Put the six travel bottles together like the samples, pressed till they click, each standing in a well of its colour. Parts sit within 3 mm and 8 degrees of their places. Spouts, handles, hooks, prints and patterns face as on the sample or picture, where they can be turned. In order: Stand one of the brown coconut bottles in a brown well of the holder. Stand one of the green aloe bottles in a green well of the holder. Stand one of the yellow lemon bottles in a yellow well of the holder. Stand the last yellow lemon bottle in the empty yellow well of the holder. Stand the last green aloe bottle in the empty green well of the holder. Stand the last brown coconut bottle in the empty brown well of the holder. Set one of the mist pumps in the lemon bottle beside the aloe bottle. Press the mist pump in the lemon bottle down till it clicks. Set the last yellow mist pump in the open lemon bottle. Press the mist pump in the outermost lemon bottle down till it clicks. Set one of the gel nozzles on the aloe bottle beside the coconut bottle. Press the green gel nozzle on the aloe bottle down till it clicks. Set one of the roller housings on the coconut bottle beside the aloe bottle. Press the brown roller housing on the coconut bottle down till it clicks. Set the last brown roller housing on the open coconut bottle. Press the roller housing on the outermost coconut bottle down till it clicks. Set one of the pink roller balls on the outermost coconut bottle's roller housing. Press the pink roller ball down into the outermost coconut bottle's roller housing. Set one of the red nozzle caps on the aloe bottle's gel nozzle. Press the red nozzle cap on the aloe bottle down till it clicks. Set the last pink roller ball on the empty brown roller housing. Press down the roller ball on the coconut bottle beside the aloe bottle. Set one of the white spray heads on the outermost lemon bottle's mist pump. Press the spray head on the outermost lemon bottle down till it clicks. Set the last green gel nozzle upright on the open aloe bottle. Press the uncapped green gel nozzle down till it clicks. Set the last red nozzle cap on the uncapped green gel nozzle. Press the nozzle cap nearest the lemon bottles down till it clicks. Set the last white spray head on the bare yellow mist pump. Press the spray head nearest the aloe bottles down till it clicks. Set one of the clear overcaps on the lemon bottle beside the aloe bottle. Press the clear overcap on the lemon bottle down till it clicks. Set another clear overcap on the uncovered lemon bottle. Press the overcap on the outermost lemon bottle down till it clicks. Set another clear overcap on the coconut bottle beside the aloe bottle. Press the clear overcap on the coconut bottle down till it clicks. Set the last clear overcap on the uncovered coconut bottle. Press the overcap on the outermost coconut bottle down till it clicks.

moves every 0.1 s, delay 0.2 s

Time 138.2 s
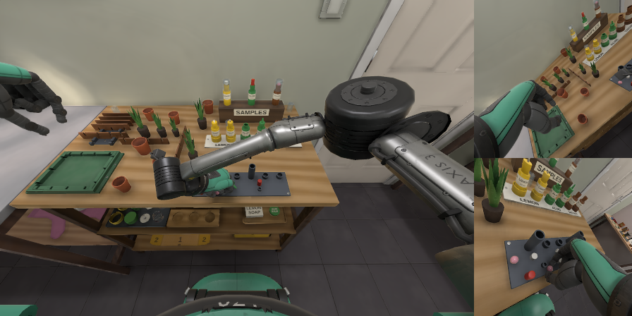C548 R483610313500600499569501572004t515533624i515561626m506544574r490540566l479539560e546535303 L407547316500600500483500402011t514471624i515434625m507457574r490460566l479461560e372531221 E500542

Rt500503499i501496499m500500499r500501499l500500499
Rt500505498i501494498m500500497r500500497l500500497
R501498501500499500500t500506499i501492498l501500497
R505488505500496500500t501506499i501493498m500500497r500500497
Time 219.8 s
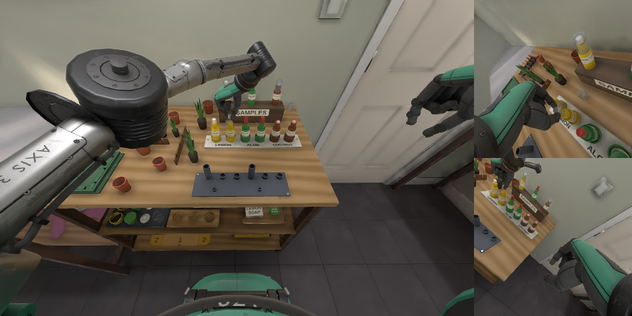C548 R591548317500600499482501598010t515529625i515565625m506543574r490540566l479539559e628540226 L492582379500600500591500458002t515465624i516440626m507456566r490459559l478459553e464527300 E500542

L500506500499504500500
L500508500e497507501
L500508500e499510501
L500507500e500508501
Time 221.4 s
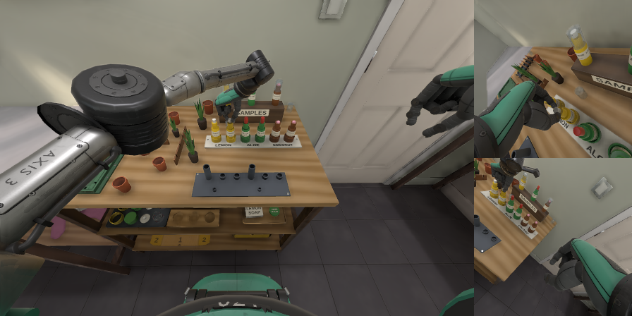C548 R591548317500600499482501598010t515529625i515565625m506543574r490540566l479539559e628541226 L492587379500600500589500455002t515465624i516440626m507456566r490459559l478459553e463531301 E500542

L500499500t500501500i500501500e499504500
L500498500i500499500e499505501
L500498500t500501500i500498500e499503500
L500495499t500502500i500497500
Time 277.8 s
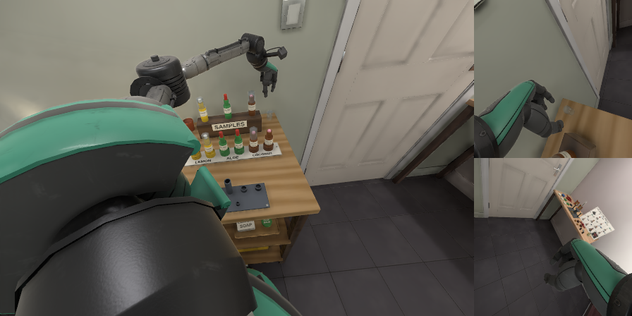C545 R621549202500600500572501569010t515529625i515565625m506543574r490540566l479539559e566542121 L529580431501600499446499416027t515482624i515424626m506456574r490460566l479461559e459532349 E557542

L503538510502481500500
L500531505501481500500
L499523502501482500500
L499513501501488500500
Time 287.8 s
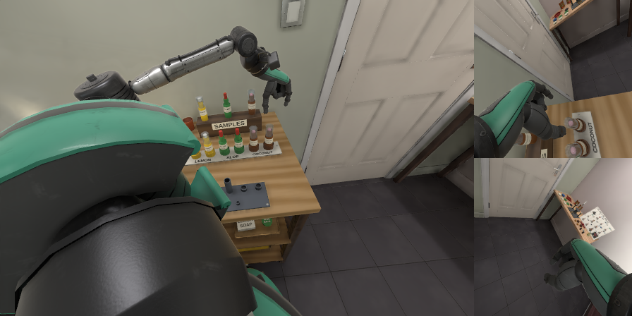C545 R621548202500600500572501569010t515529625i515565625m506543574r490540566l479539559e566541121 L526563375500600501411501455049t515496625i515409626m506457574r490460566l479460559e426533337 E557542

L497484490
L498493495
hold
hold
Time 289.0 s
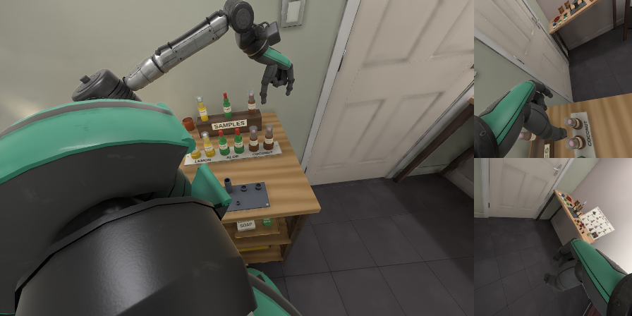C545 R621548202500600500572501569010t515529625i515565625m506543574r490540566l479539559e566541121 L524555371500600500411500455050t515498625i515409626m506457574r490460566l479460559e426533337 E557542

done
